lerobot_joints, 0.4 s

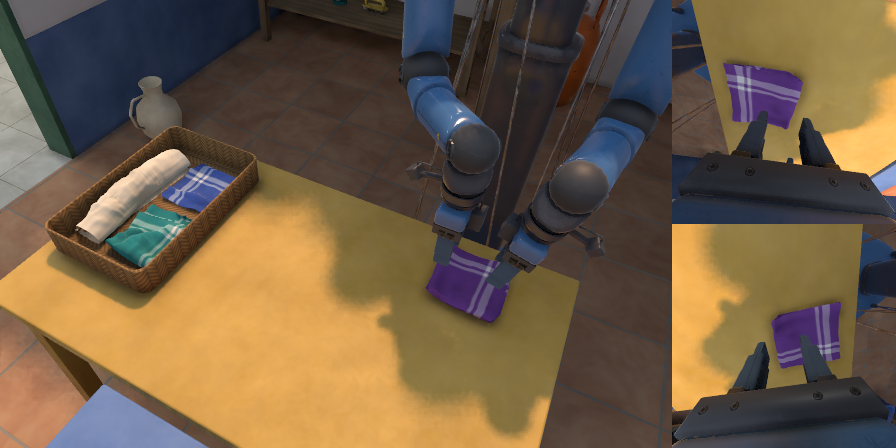R joints -34 8 99 0 -107 -56, 416 7 127, 0 0 -100, -100 0 0, 45. L joints -9 -2 109 14 -105 -77, 416 107 126, 0 -24 -97, 100 0 0, 45. Torso joints 763. Base. Camera 1041 106 810, -61 -32 -72, -48 88 2
{"right_j1.pos": -33.6, "right_j2.pos": 8.2, "right_j3.pos": 98.7, "right_j4.pos": 0.2, "right_j5.pos": -106.8, "right_j6.pos": -56.5, "right_grip.pos": 48, "left_j1.pos": -9.2, "left_j2.pos": -1.6, "left_j3.pos": 109.1, "left_j4.pos": 14.3, "left_j5.pos": -104.9, "left_j6.pos": -76.8, "left_grip.pos": 48, "t1.pos": 762.6, "forward.pos": 0.0, "left.pos": 0.0, "turn_left.pos": 0.0}

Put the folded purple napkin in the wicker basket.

{"right_j1.pos": -34.1, "right_j2.pos": 7.1, "right_j3.pos": 91.0, "right_j4.pos": 0.2, "right_j5.pos": -98.0, "right_j6.pos": -56.1, "right_grip.pos": 48, "left_j1.pos": -8.9, "left_j2.pos": -2.9, "left_j3.pos": 101.7, "left_j4.pos": 13.8, "left_j5.pos": -96.5, "left_j6.pos": -79.2, "left_grip.pos": 48, "t1.pos": 762.6, "forward.pos": 0.0, "left.pos": 0.5, "turn_left.pos": 0.0}
